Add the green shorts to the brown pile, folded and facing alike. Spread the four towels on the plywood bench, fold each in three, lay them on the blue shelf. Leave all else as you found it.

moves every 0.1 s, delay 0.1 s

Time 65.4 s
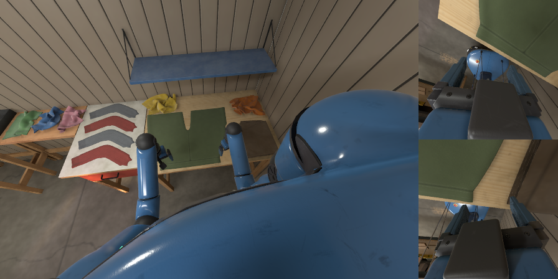C560 R529698347500600500589500546094e543652269 L436682320500600500589500547094e444648245 E473559

hold
E509498
E531491
E562482
E595473
E621466
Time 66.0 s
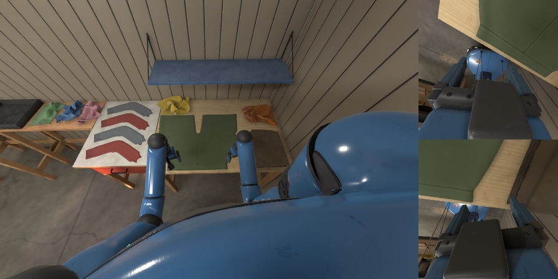C556 R553699336500600500597500526094e549653258 L457683331500600500597500526094e448649256 E485556

E637462
E640461
E630464
E608470
E577478
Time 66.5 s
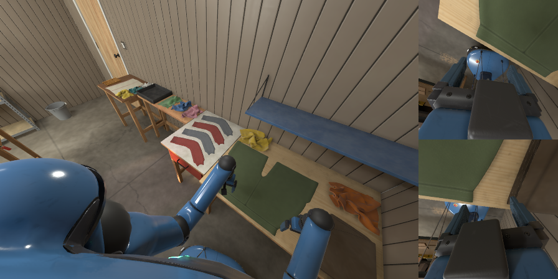C544 R611703268500600500587500452094e553657214 L537687331500600500588500452094e479653283 E529544

hold
hold
hold
hold
hold
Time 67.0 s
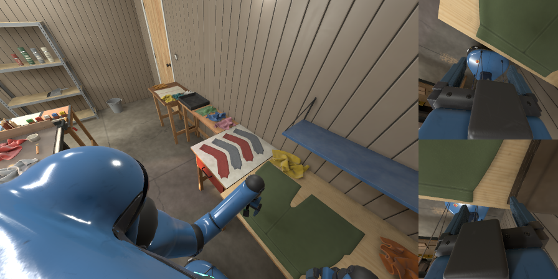C542 R614703256500600500582500443094e551658208 L547687326500600500582500443094e484654284 E535542

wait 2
E505499
E525492
E556482
E590470
E616461
E629457
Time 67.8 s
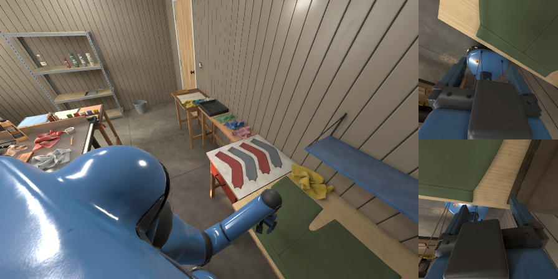C537 R617705225500600500564500423094e544659195 L571689310500600500565500424094e499656286 E550537

E626458
E608464
E577474
hold
hold
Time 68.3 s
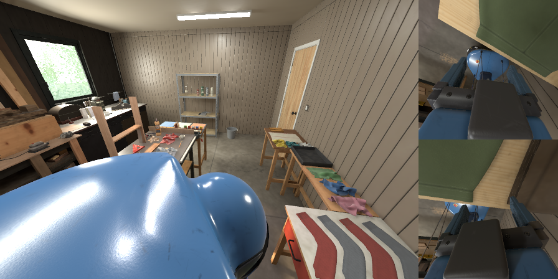C526 R595710159500600500511500401094e518664175 L604694255500600500511500401094e531660275 E584526

hold
hold
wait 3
E497500
E486500
E467500
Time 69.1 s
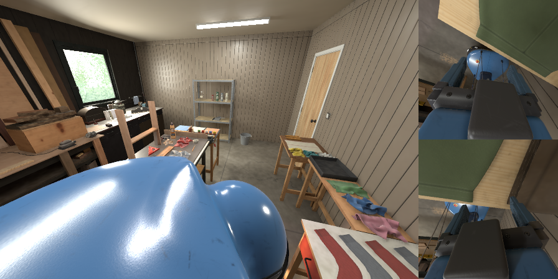C525 R593710156500600500508500400094e516664174 L605694252500600500508500400094e533661274 E586525

E445500
E423500
E402500
E382500
E364500
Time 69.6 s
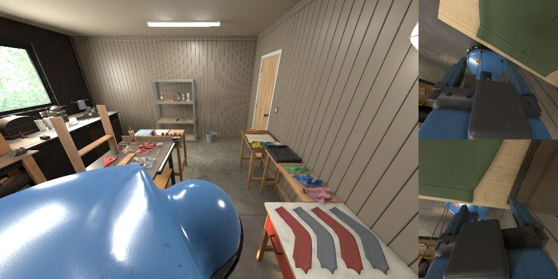C525 R614710203500600500550500413094e537664186 L584694294500600500550500413094e509661284 E560525

E348500
E336500
E327500
E321500
E318500
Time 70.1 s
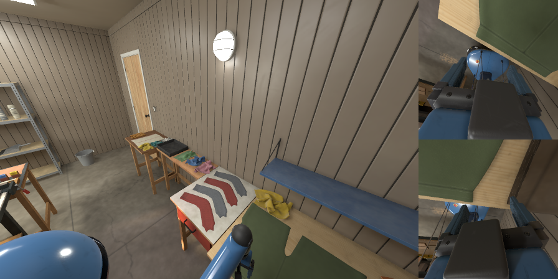C525 R597710292500600500597500475094e555664225 L510694334500600500597500475094e466661273 E514525

E319500
E323500
E330500
E341500
E354501
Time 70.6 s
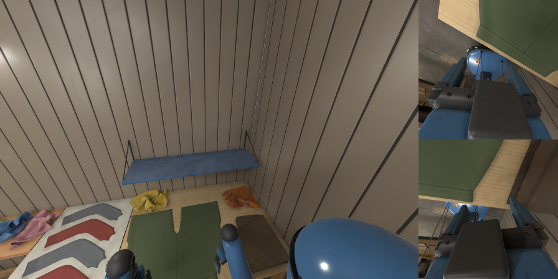C525 R500710343500600500574500567094e533664271 L417694295500600500574500567094e443661224 E458525

E370501
E389500
E409500
E432500
E455500
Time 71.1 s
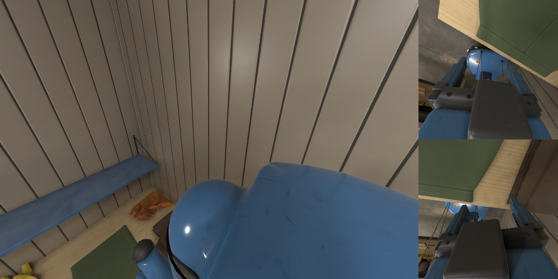C525 R430710319500600500519500598094e499664282 L393694230500600500518500598094e457661190 E421525

hold
hold
hold
hold
hold
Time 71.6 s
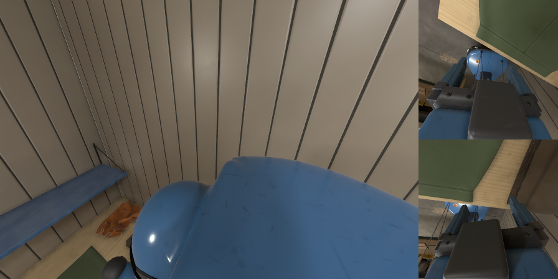C525 R419710311500600500507500600094e493664281 L393694217500600500507500600094e462661185 E414525

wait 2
E506503
E526511
E557525
E590540
E617552
E634560
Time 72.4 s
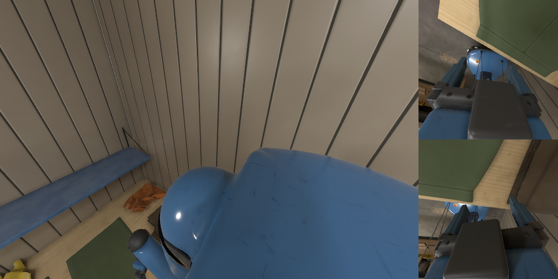C532 R444707330500600500533500594094e507661282 L394691247500600500533500594094e452658197 E429532

E639562
E631558
E609548
E578534
hold
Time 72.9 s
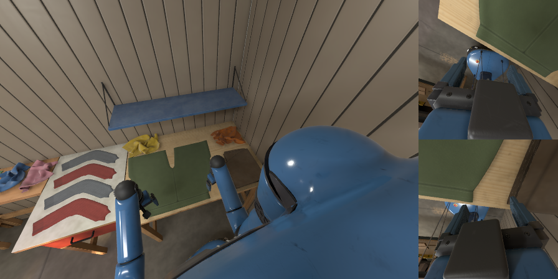C549 R522701345500600500586500552094e540655269 L431685313500600500585500552094e444651238 E469549

hold
hold
hold
hold
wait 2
B501498502
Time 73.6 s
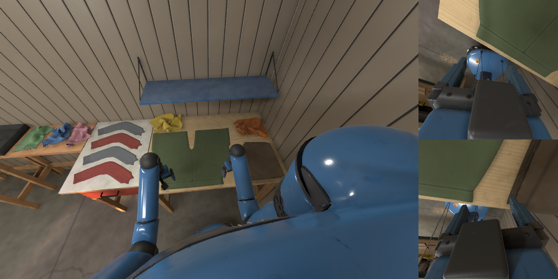C552 R534700343500600500590500543094e544654265 L440684321500600500590500543094e445651245 E475552

B506491512
B513481527
B520471541
B526462553
L502501504 B532456562
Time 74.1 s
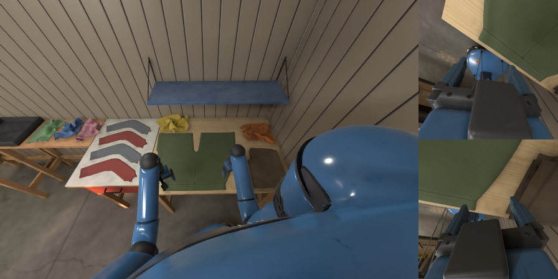C552 R534700344500600500590500543094e543654262 L440684321500600501590500543094e444651244 E475552

B535453567
B535453568
B533454566
B530459560
B525465551
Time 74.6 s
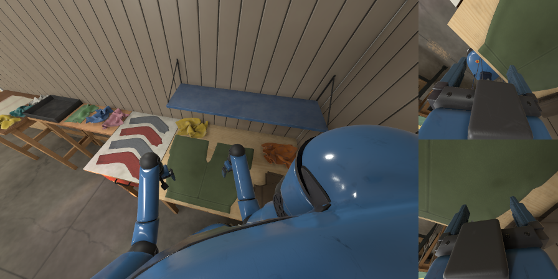C552 R534700343500600500590500543094e544654265 L440684320500600500590500543094e444651244 E475552

B518474538
B511484523
hold
hold
hold
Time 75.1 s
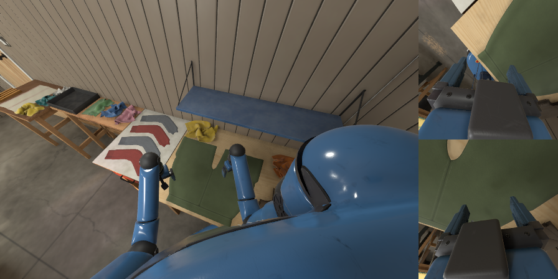C552 R534700343500600500590500543094e544654265 L440684320500600500590500543094e445651244 E475552

hold
hold
hold
hold
hold
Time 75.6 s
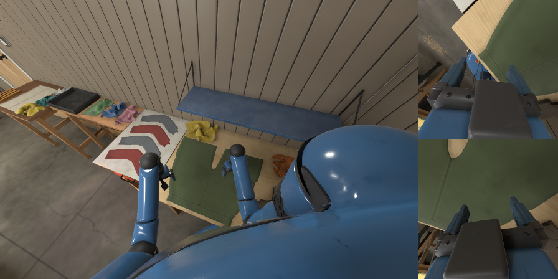C552 R534700343500600500590500543094e544654264 L440684320500600500590500543094e444651244 E475552

hold
hold
L500500500
L500501501
hold
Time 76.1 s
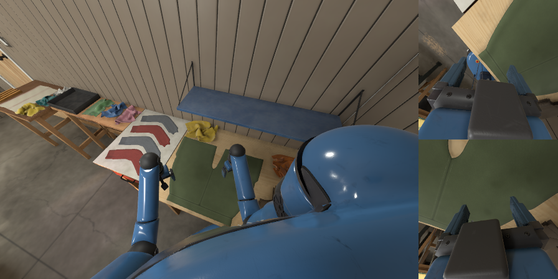C552 R534700343500600500590500543094e544654265 L440684321500600500590500543094e445651245 E475552

hold
hold
E499501
E486507
E464517
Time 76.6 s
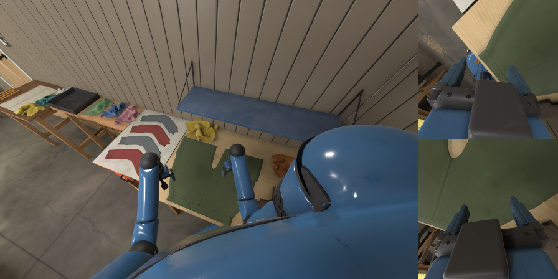C552 R532700344500600500590500544094e544654266 L439684320500600500590500544094e445651244 E474552

E448524
E451522
hold
hold
hold
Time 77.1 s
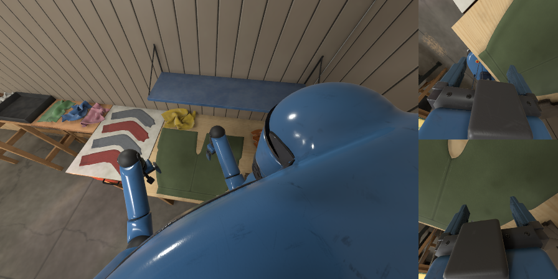C558 R508698349500600500579500562094e536652275 L422682307500600500579500562094e443649234 E462558

hold
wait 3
R504501503501503500497 L509502498500503500497
R510502508503506501492 L520505496500506500491
R515503512504509501500 L530508493500510500500
R519503515506512502489 L538510490500512500485
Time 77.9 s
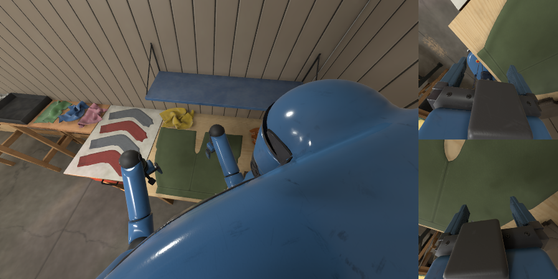C558 R511699352499600503582499557086e536652275 L427684305500600500582500557093e446650230 E462558

R521503516506514502500 L541511490500513500500
R521504516506514501495 L541511491500514500494
R521504517506513501500 L540511491500514500500
R521504517506513501494 L540511490500513499495
R520504517506513501500 L540511490500513499500
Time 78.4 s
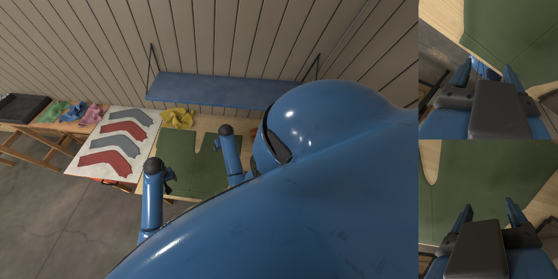C558 R523701362498599515595497531070e535652275 L452691300500600500595500531068e451651222 E462558

R520504516506513501495 L541512490500513499494
R521504516506513501500 L541512491500513499500
R521504516506513501496 L541512491500513500495
R521504517506512502500 L540512491500512500500
R521504517506511501496 L540512491500512499496
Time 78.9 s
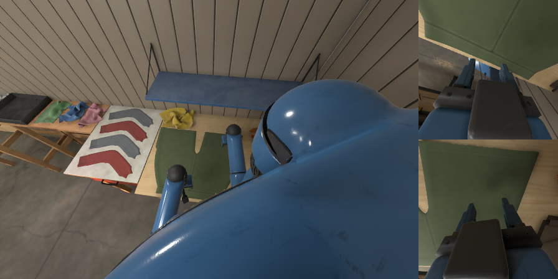C558 R535704372500597526600498507061e535652277 L474697294499600500600501507057e453652219 E462558

R520505516505511501500 L533511493500510499500
R518505514504510501500 L517506496
R511503509503506500500
hold
R500500500
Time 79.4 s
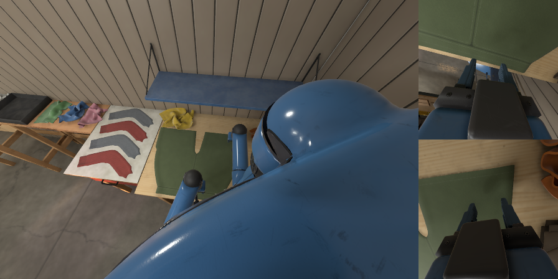C558 R542706378503595532600499493057e535652279 L483700292500600500600500498053e454652218 E462558

hold
R500499500
Re500505500 L501499500e500505500
R500499500e500510500 Le501509501
Re500512501 L500499500e501512502
